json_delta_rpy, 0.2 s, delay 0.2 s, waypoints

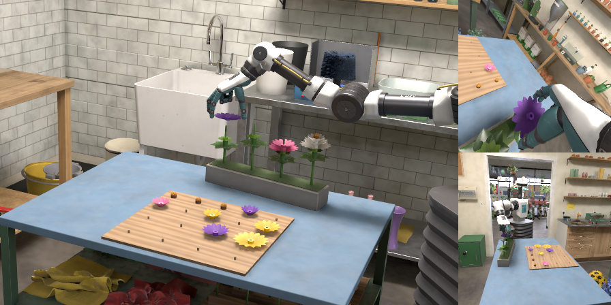R 548 -657 1136, 1 0 -100, 97 -26 1, 86, tips 15 -5 125, 24 97 125, 6 97 125, -10 41 60, -22 40 54. Base. Camera 1177 1315 1702, -29 -90 -32, -96 29 6

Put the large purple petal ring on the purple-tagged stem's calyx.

{"arm": {"position": {"x": 0.4, "y": -0.2, "z": 0.4}, "rotation": {"roll": 0.0, "pitch": 0.1, "yaw": 0.1}, "grip": 0.75, "thumb": {"thumb_x": -0.1, "thumb_y": 4.2, "thumb_z": 0.7}, "index": {"index_x": 0.0, "index_y": -2.3, "index_z": 0.2}, "middle": {"middle_x": 0.0, "middle_y": -2.4, "middle_z": 0.1}, "ring": {"ring_x": -0.2, "ring_y": 0.2, "ring_z": -0.3}, "little": {"little_x": 0.5, "little_y": -0.2, "little_z": 0.9}}, "base": {"forward": -22.6, "left": -33.2, "turn_left": 1.2}}
